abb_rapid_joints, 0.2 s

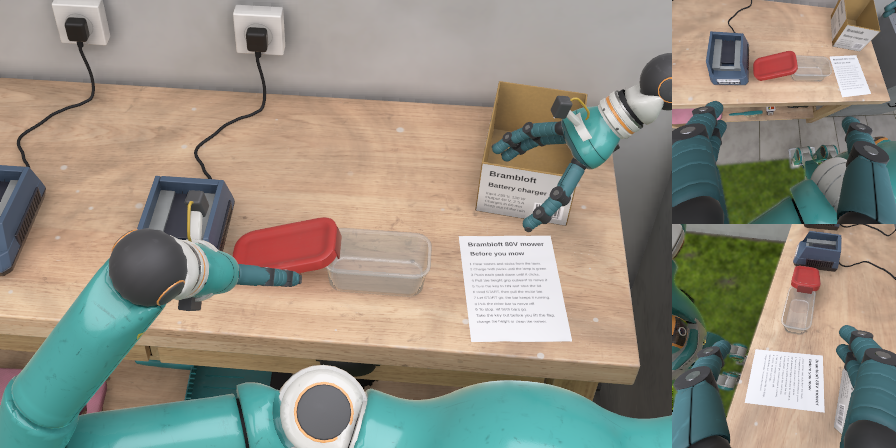R joints 107 54 -34 96 120 -86 61, 462 -1 1108, -16 72 -68, 97 24 2, 121, tips 0 -70 146, 12 68 147, -12 68 147. L joints 144 139 -35 130 -40 108 -49, 209 349 1178, 63 -15 -76, -11 -99 10, 126, tips 0 75 145, 12 -74 147, -12 -74 147. Torso joints 370. Camera -511 143 2047, 68 8 -73, 10 -99 -1
T_ROB_R: MoveAbsJ [107.1,53.7,-33.6,95.7,119.6,-86.0,60.6], vmax, fine, tool0;
T_ROB_R: g_MoveTo 120.9;
T_ROB_R: Set_thumb [0.0,-69.7,145.8];
T_ROB_R: Set_index [11.5,68.3,147.0];
T_ROB_R: Set_middle [-11.5,68.3,147.0];
T_ROB_L: MoveAbsJ [143.9,139.1,-34.6,130.1,-40.0,107.7,-49.3], vmax, fine, tool0;
T_ROB_L: g_MoveTo 126.1;
T_ROB_L: Set_thumb [0.0,75.2,145.4];
T_ROB_L: Set_index [11.5,-74.1,146.5];
T_ROB_L: Set_middle [-11.5,-74.1,146.5];
Set_torso [369.7];

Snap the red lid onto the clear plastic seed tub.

T_ROB_R: MoveAbsJ [110.6,48.2,-38.3,95.0,114.1,-83.0,66.3], vmax, fine, tool0;
T_ROB_R: g_MoveTo 114.7;
T_ROB_R: Set_thumb [0.0,-66.6,145.8];
T_ROB_R: Set_index [11.5,65.1,147.0];
T_ROB_R: Set_middle [-11.5,65.1,147.0];
T_ROB_L: MoveAbsJ [144.0,139.2,-34.6,130.1,-40.0,107.7,-49.4], vmax, fine, tool0;
